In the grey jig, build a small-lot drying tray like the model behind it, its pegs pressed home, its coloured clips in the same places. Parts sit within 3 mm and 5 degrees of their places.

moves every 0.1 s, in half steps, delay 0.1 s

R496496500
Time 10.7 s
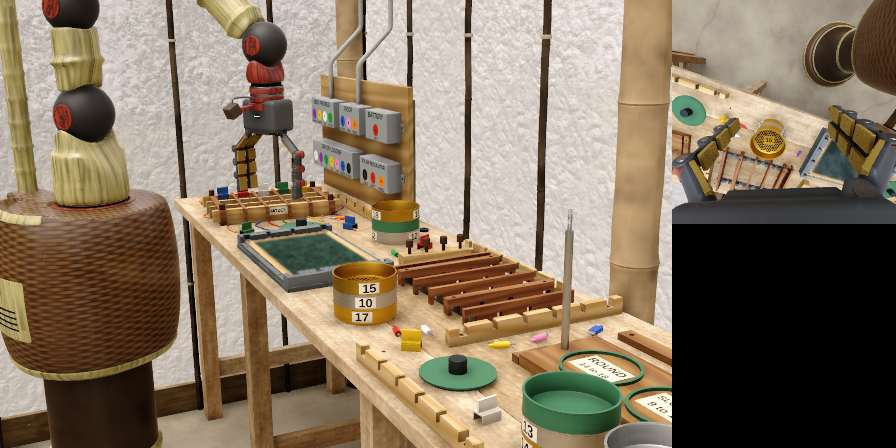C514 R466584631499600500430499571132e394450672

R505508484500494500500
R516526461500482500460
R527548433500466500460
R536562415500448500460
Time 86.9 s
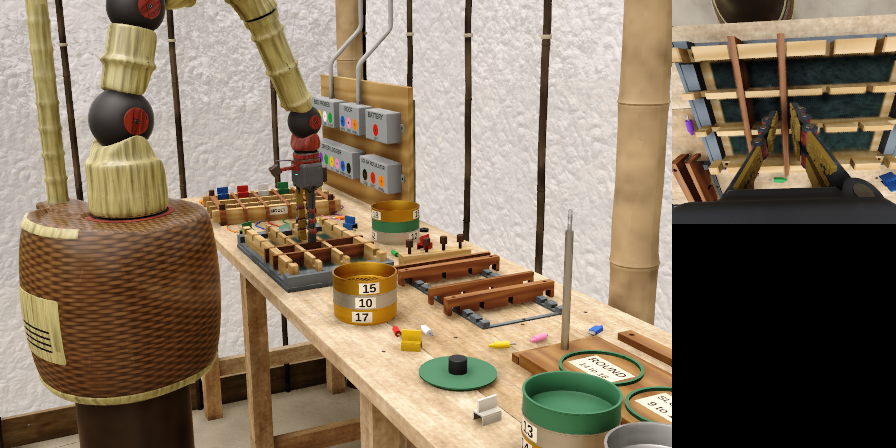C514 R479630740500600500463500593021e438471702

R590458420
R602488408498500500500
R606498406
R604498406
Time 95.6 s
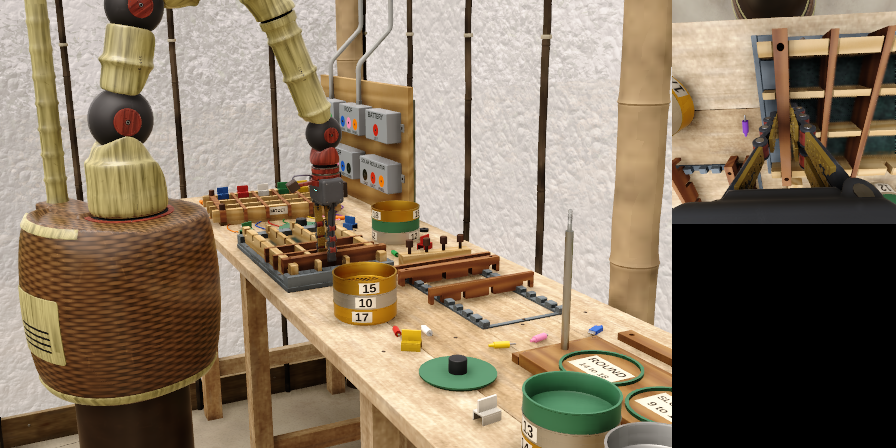C514 R491636709500600500463500593017e448473688

R496500498
hold
hold
R496500498500500500512
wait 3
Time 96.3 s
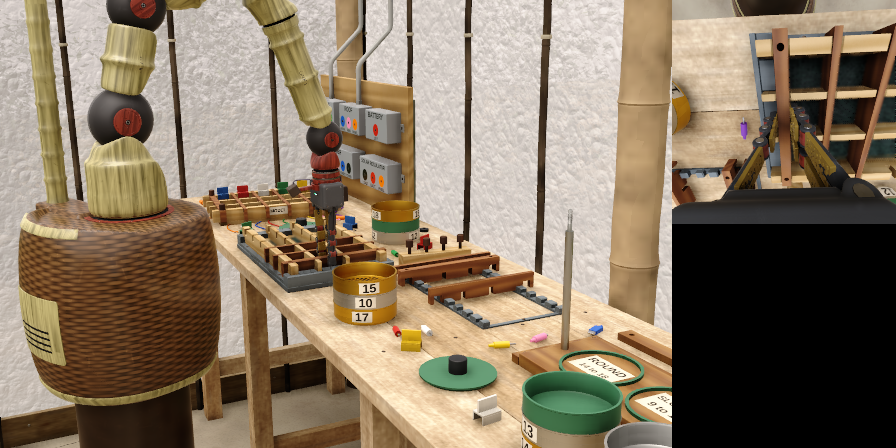C514 R491638709500600500463500593017e449475688

hold
hold
hold
hold
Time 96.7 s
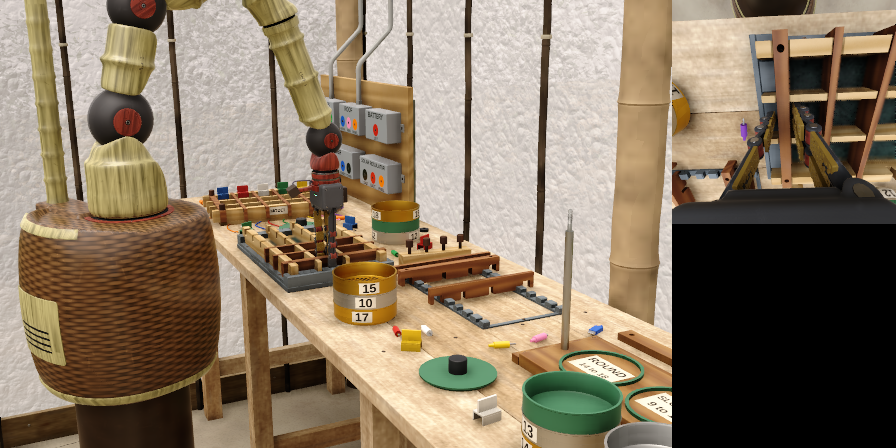C514 R491639709500600500463500593029e449475688

R500478498
R500448498
R516420497500500500497
R542408490
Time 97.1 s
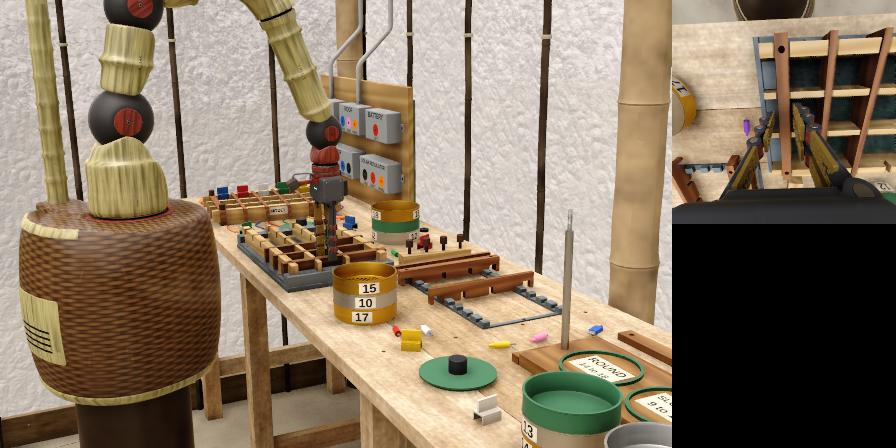C514 R491633709500600500463500593029e447472687

R577422483
R607454479
R623484475
R627496473
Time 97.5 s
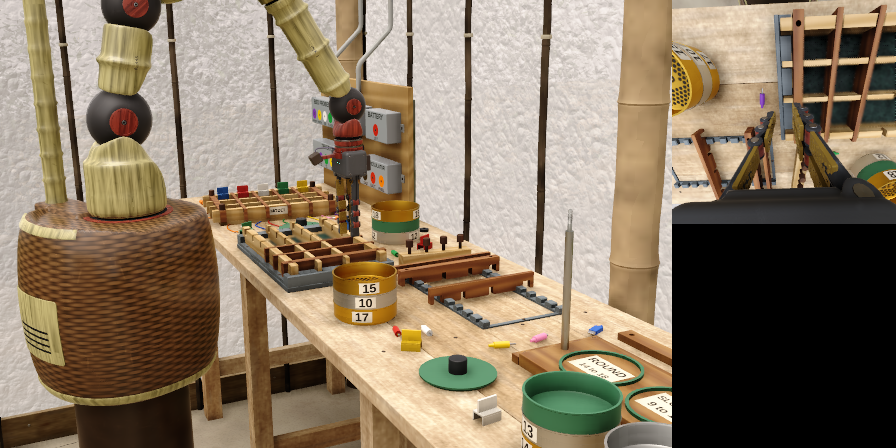C514 R507620706500600500462500593026e446467682

R625496471
R623496471
R619506473
R611522477
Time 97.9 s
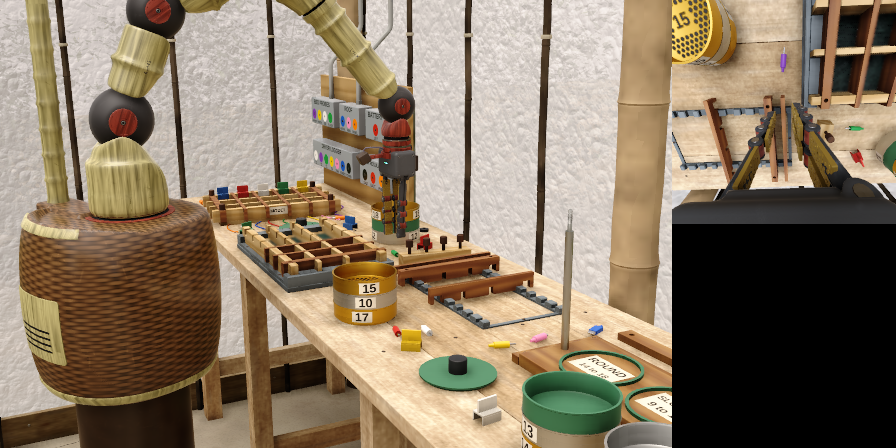C514 R536620700499600500463499593026e464478679

R585542482
R548554490
R516546497
R500522500500500496500
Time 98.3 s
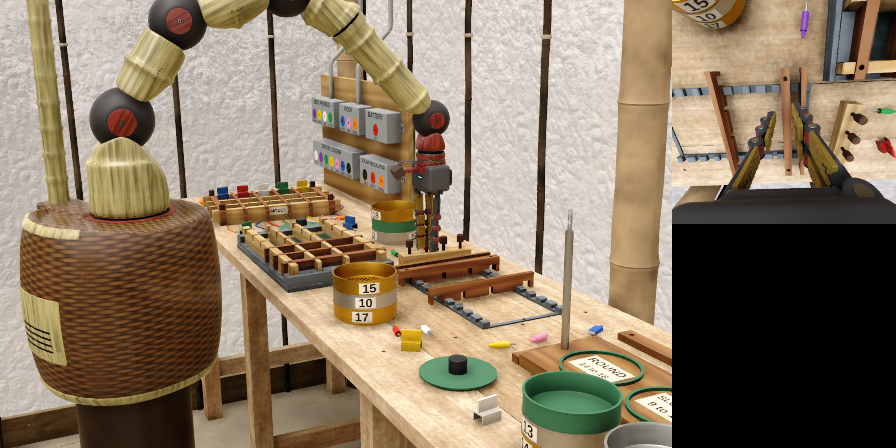C514 R549630698498600500463499593026e474489679

hold
hold
hold
hold
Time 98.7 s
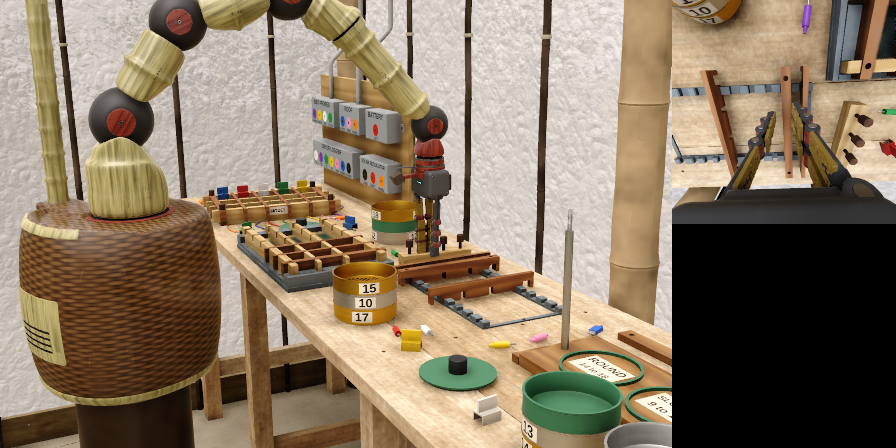C514 R549631698500600500463500593026e474489679

hold
R496496502
R496496502
hold
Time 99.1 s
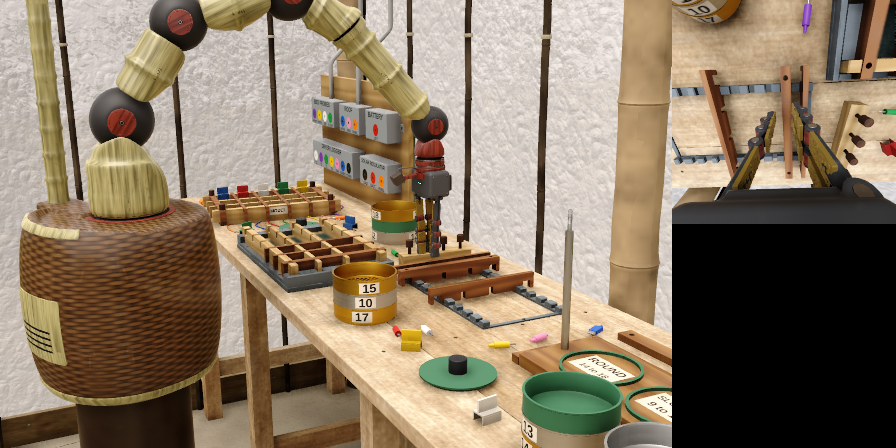C514 R549631698500600500463500593026e474489679

hold
R496514504
R494530506
R494542506
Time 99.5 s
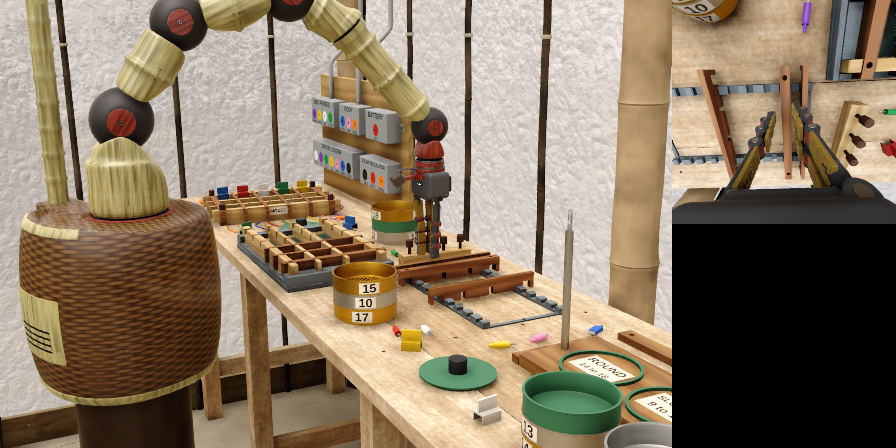C514 R548634698500600500463500593026e475491680

R498540502500500500484
R496534500
R496524500
R496512500
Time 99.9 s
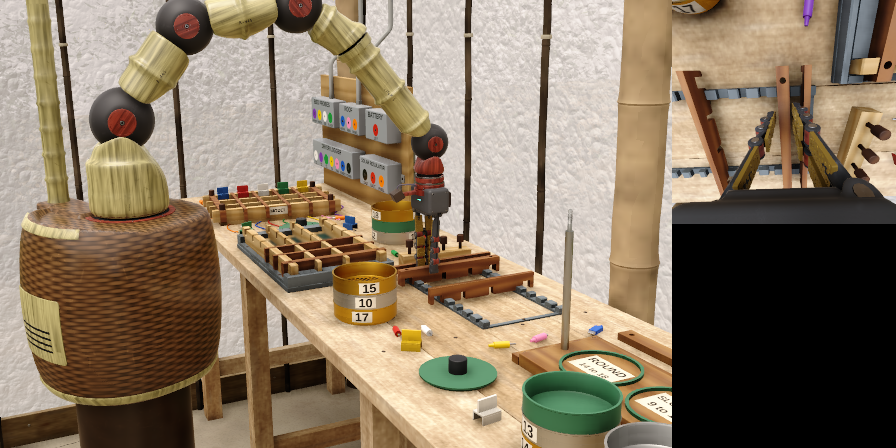C514 R548642699499600500463500593026e477495681

hold
hold
R498494500
hold
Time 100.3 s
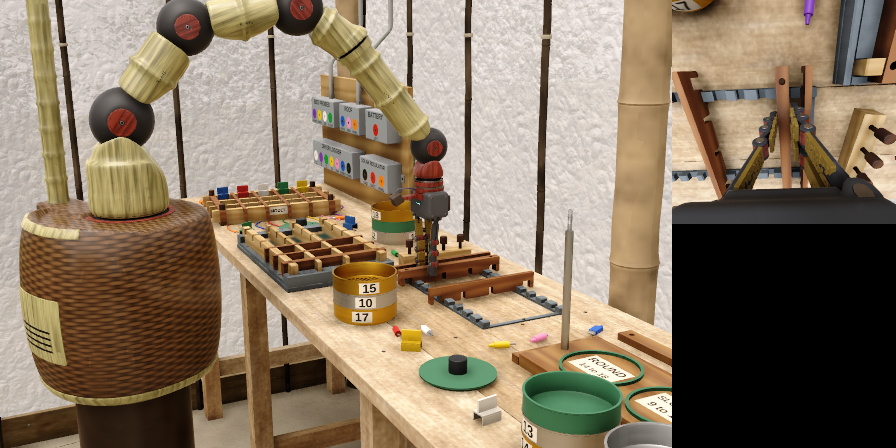C514 R548643699499600500463500593017e478497681

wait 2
R498496500500500498492
R498490500
R496458500
R496420502500498500500
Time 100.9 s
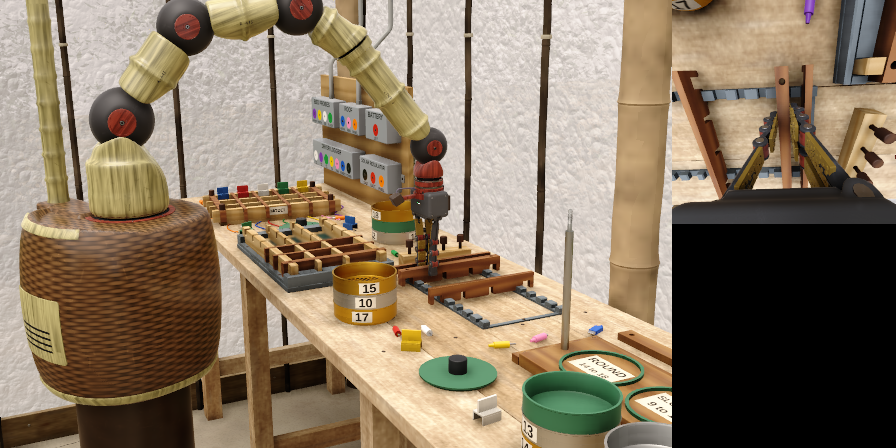C514 R548643699500600500463500593017e478496681

R492384510500494500500
R479374523500488500500
R454394554500466500500
R430430585500444502500
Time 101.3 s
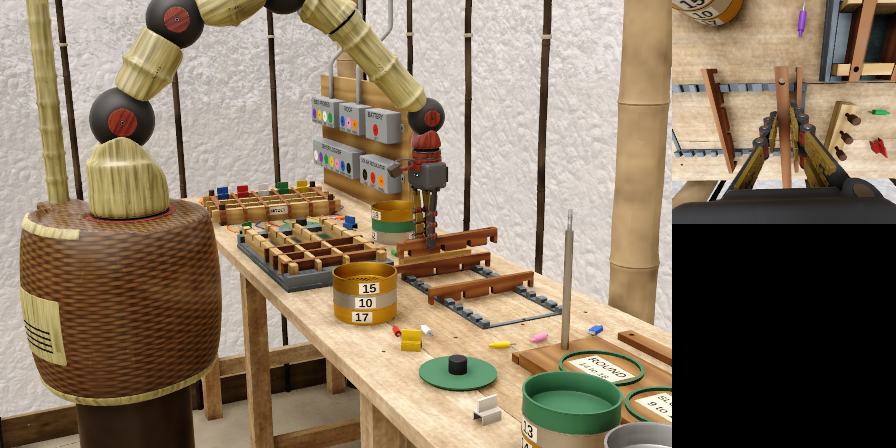C514 R546621702501600500457500590017e467480681

R419464605498424502500
R419482607498412500500
R422492599500408502500
R426494589502408502500
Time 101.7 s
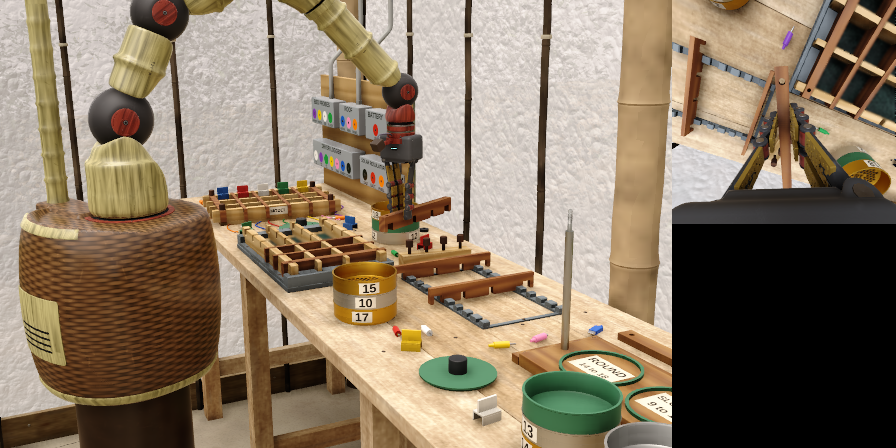C514 R533614719500600499421501562017e459475688

R432494583502408502500
R434496581502406500500
R434498581500408500500
R437498579500408500500
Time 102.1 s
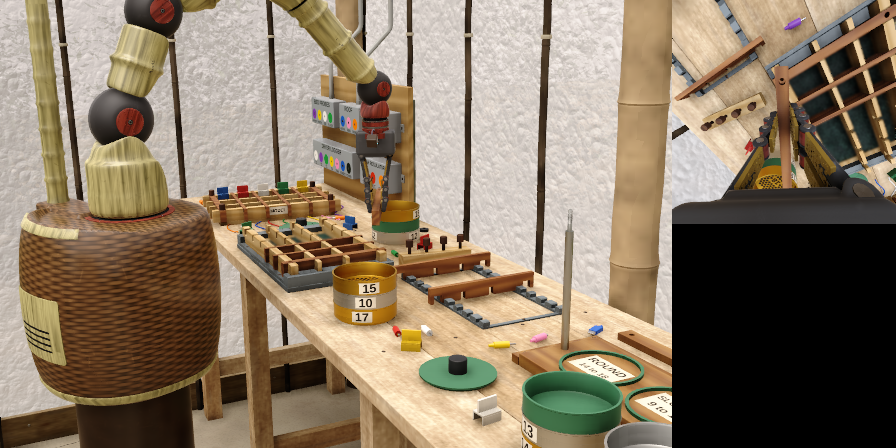C514 R519614736500600500400500502017e452473696

R437498577500408500500
R439498577502408500500
R439500577502408500500
R437500579502408502500
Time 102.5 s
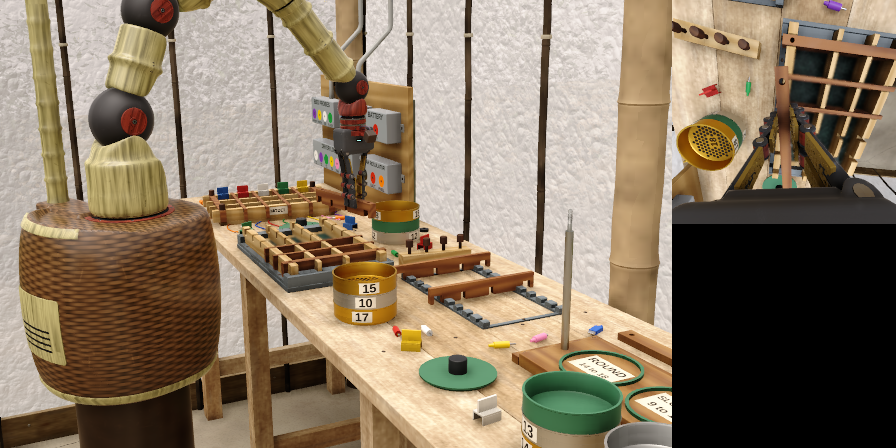C514 R505614755500600499424500435017e445473706

R434500581500408502500
R432500585500408500500
R428500591502408500500
R422502597502410500500
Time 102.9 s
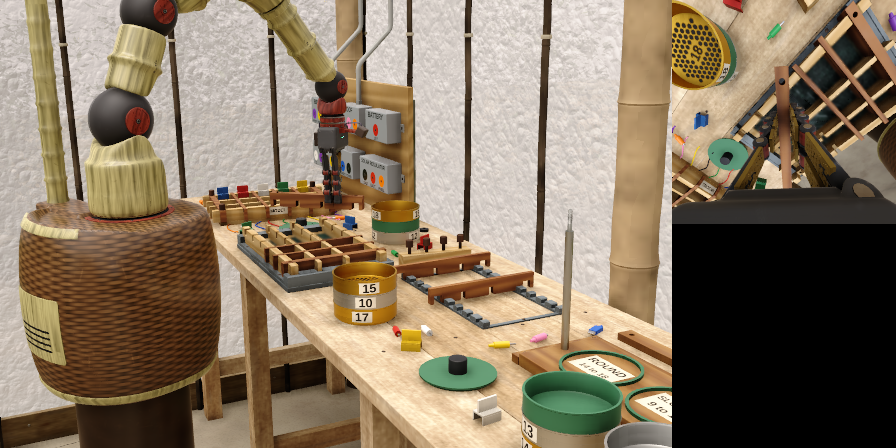C514 R492615772500600499478499402017e438475715

R420510601502418502500
R424524595502430502500
R445546566502454502500
R472554535502476500500
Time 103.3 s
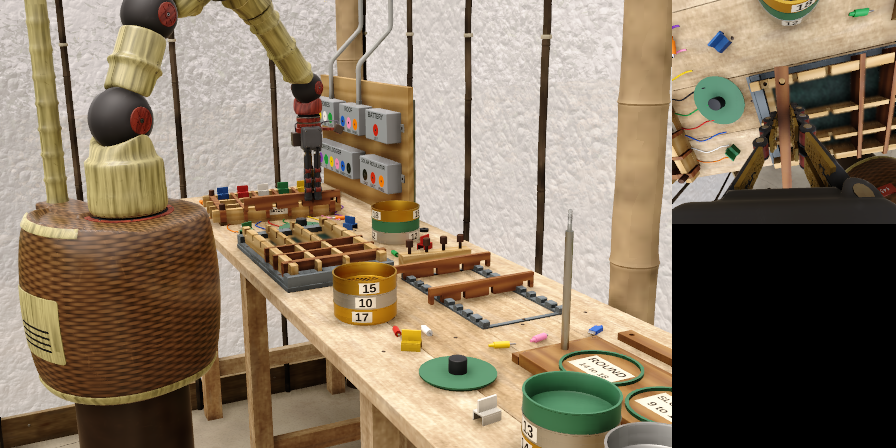C514 R478618790500600499527499404017e434479724

R492538508
R500512498
hold
hold
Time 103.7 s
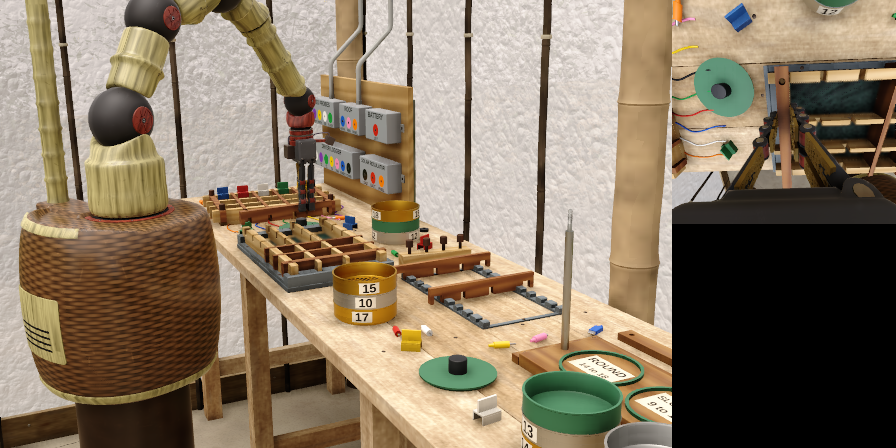C514 R474626795500600500538499407017e433484729

hold
hold
hold
R502496494
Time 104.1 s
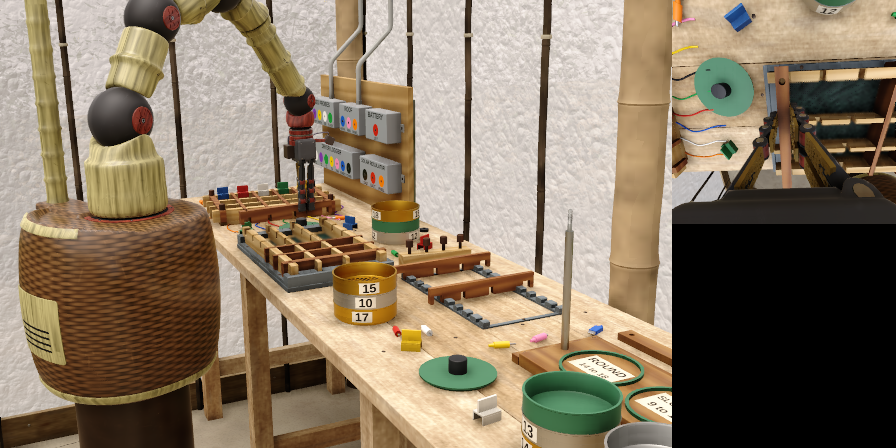C514 R474626795500600500537500407017e433484729

hold
R502496494
hold
hold
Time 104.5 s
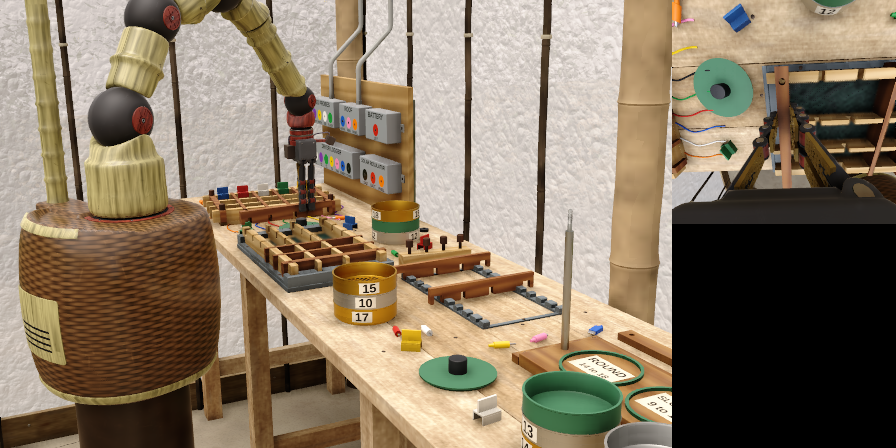C514 R475626794500600500537500407017e434484729

hold
R502504496
R502514494498500502500
R502526494
R502530496
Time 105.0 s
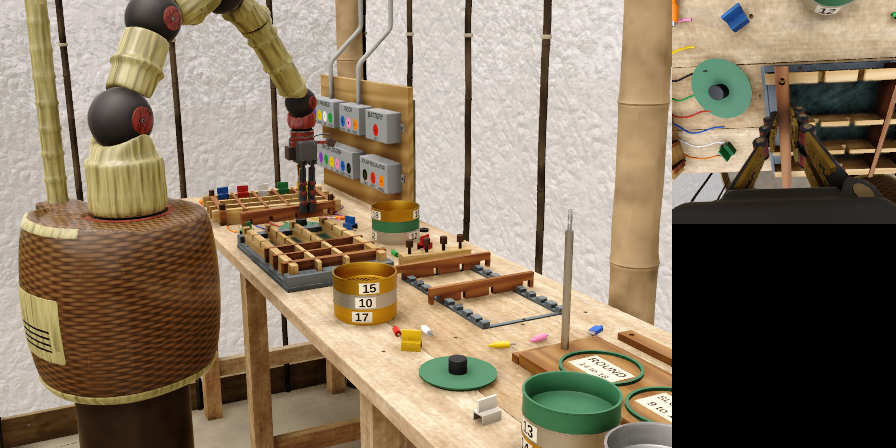C514 R475628794500600499537499407017e435486730

R500532496
R498528496
R500516496
R500510494
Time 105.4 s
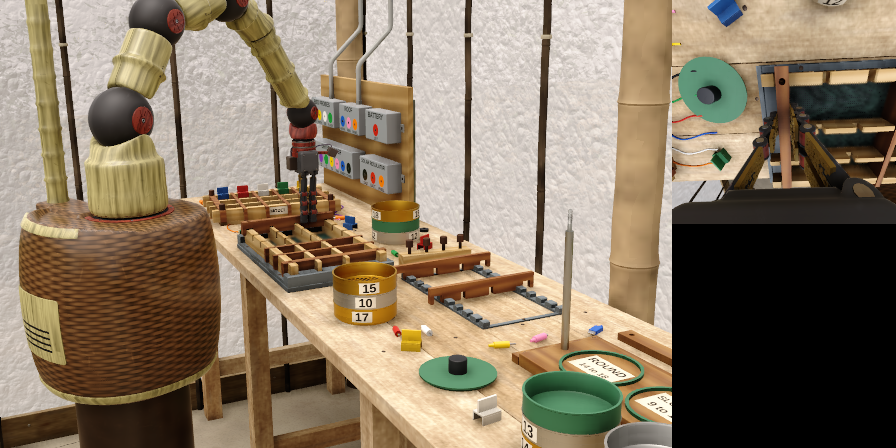C514 R475634794499600498537499407017e436489732

R500518494
R500526496
R498518496
hold
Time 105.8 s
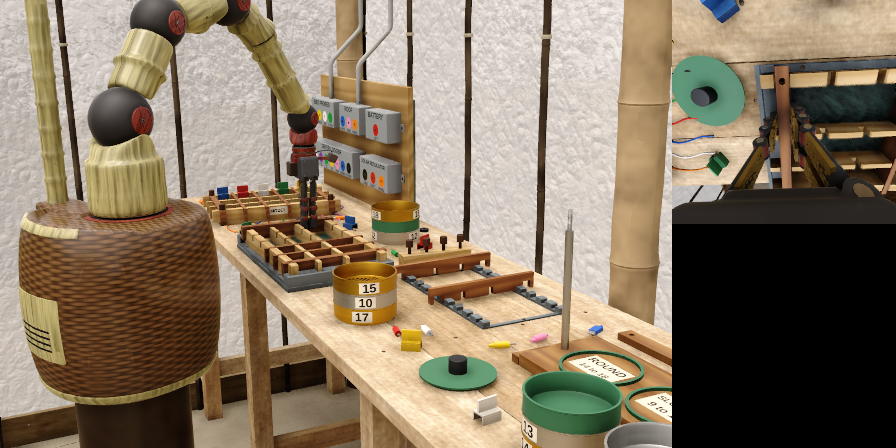C514 R475639794499600499537499407017e437492733

hold
R498502496500500500512
hold
hold
hold
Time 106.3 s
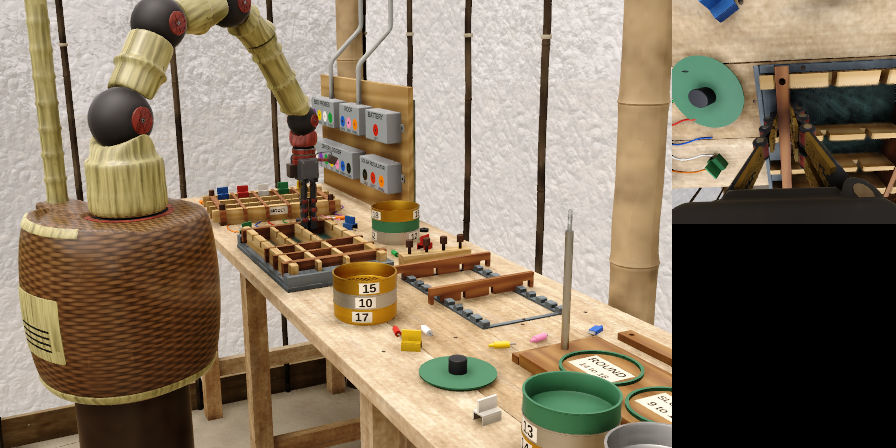C514 R475639794500600499537499407017e437492733

hold
R500500496
hold
hold
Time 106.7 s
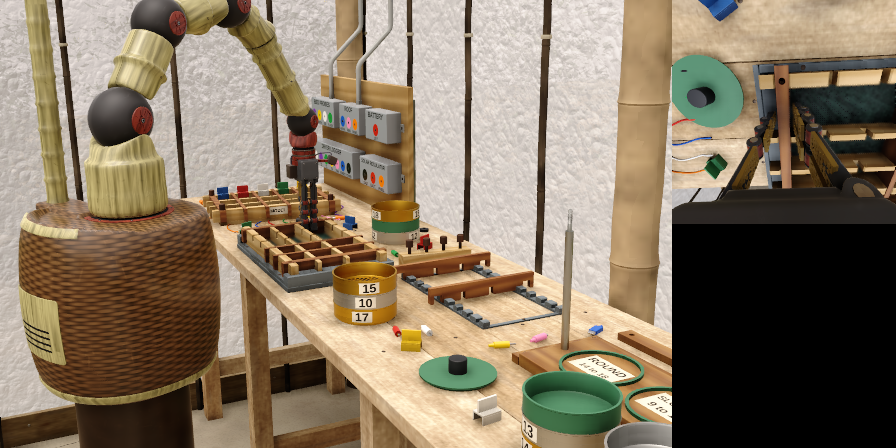C514 R475639794499600499537499407029e437492733

R500478498
R500444496
R513414481502508498497
R534404451502520500500
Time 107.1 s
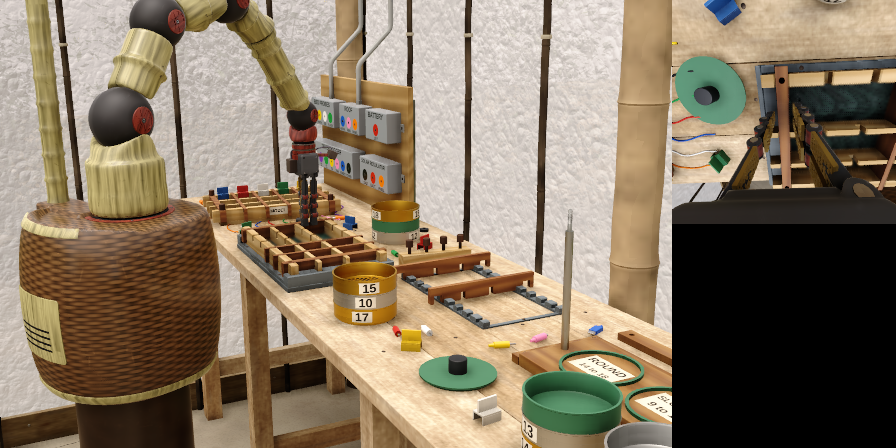C514 R476633794500600499537499407029e436490732

R557424422500534500500
R576458403498548502500
R583488391498562502500
R585498388498570502500
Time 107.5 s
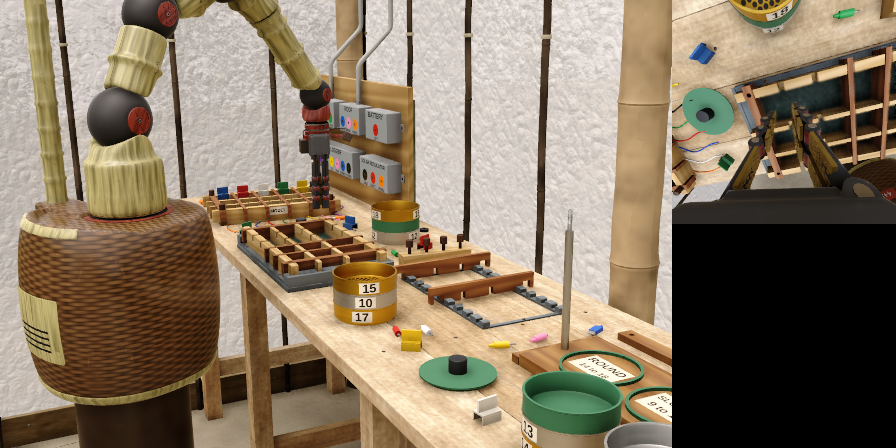C514 R487620778499600499511499401026e438479720

R583498387500576500500
R583496387500582498500
R583496387498586498500
R581496391498588500500
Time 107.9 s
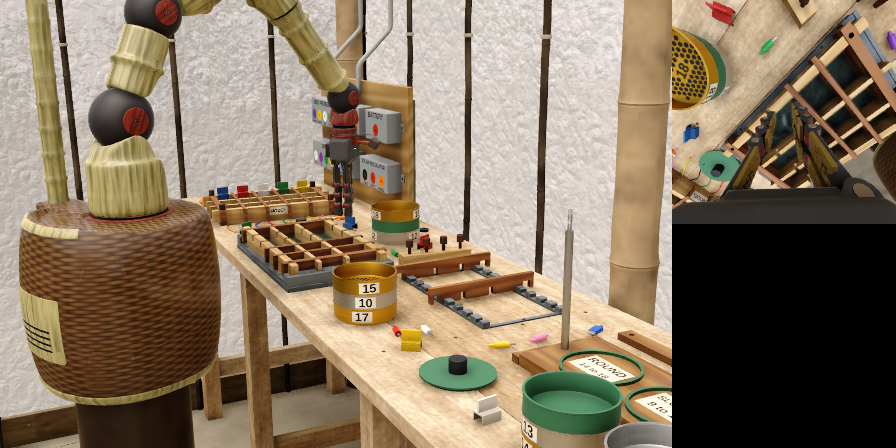C514 R504621756499600500458500409026e447477709

R581498395498590500500
R578498397498590500500
R576498397498590498500
R574498399498588498500
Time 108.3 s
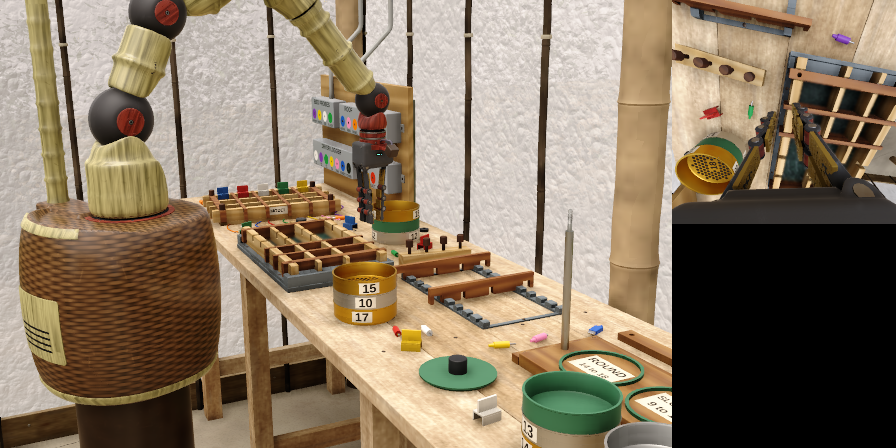C514 R520621735498600500413498451026e455477698

R574498399498588498500
R576496399498588498500
R578496397498590498500
R579496395500588498500
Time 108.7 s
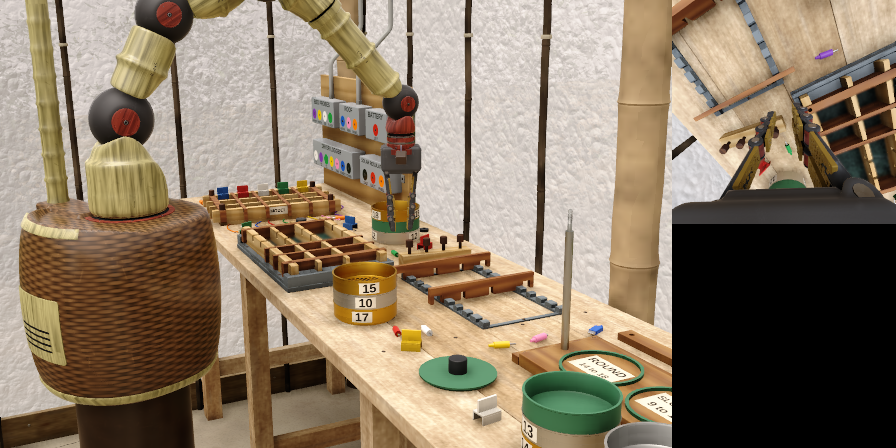C514 R538621713499600500402499518026e465480686

R581496391500586498500
R581496391498584500500
R581496391498578498500
R581496391498572498500
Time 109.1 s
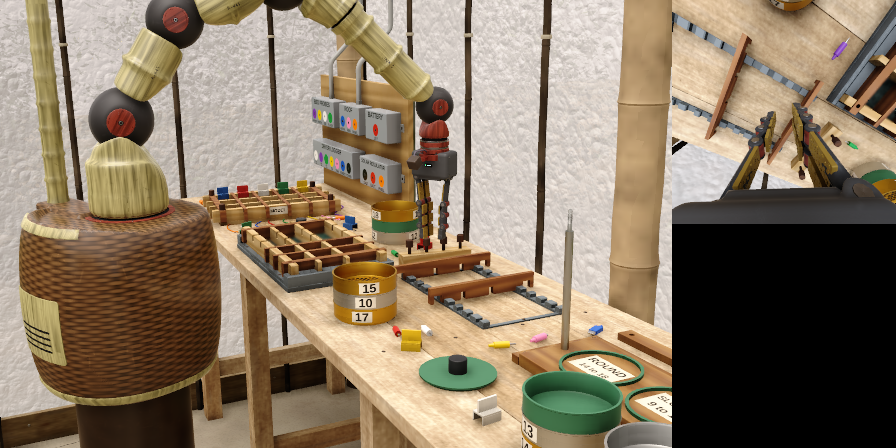C514 R555621691499600501428499570026e474486675

R579504393498564498500
R574518399498554498500
R557540420500538498500
R534554453500520498500
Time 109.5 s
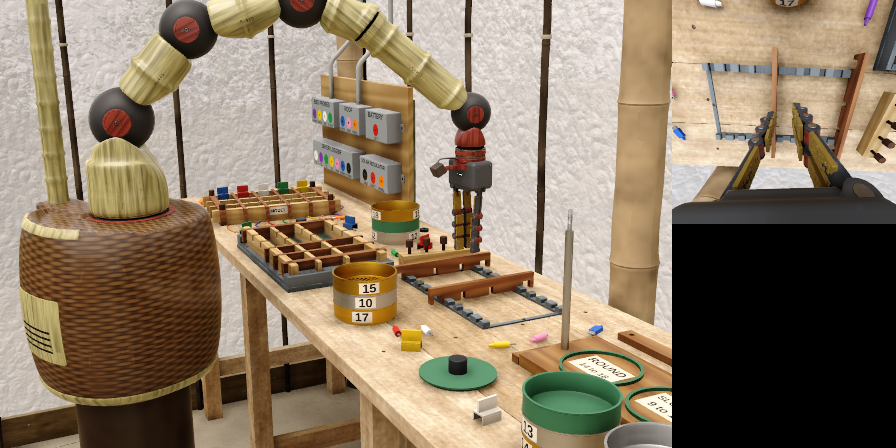C514 R570625671499600501460499592026e483496665

R511548482
R498524500498500498500
R496502504
hold
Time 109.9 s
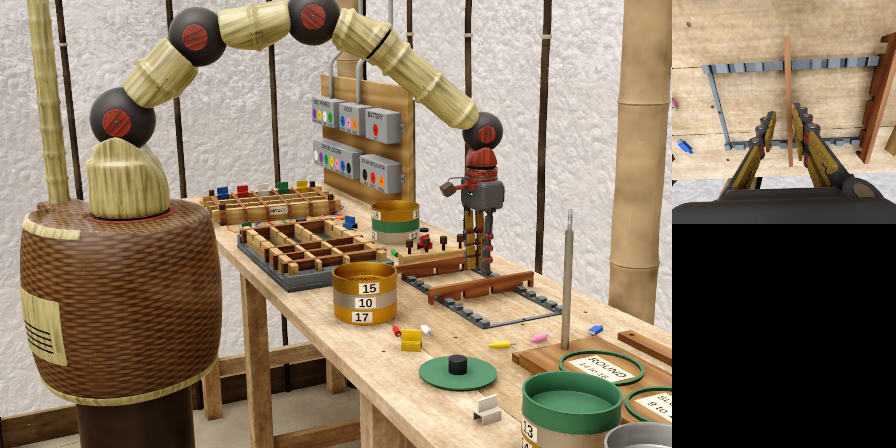C514 R572632669499600500463499593026e486501664

hold
hold
hold
R496496502
